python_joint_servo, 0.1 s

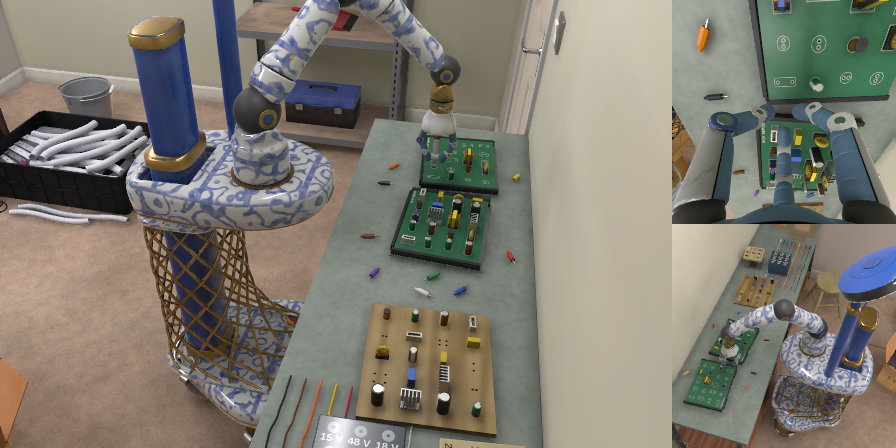R joints -47 36 -26 103 22 45 39, 473 215 97, 0 1 -100, 87 -49 0, 24, tips 0 -20 147, 18 10 147, -17 10 147. Torso joints 537. Base. Camera 517 -1204 940, -17 78 -61, 98 22 0
arm.servo_j([-0.824, 0.631, -0.458, 1.801, 0.385, 0.793, 0.680])
arm.gripper.move(0.024)
arm.move_thumb(0.000, -0.020, 0.147)
arm.move_index(0.018, 0.010, 0.147)
arm.move_middle(-0.017, 0.010, 0.147)
torso.move(0.537)
base.move(0.000, 0.000, 0.000)

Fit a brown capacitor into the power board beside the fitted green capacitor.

arm.servo_j([-0.732, 0.585, -0.464, 1.883, 0.373, 0.759, 0.572])
arm.gripper.move(0.025)
arm.move_middle(-0.018, 0.010, 0.147)
